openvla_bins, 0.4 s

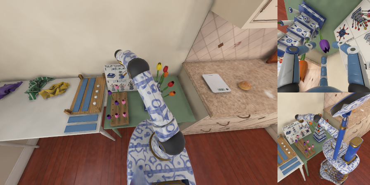R -12 -128 825, 48 53 70, -9 -76 64, 50, tips 0 -32 146, 29 17 147, -29 17 147. Base. Camera 866, 0 -57 -82

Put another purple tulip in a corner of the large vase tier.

86 135 103 109 94 122 92 128 128 129 128 128 128 128 128 128 128 128 128
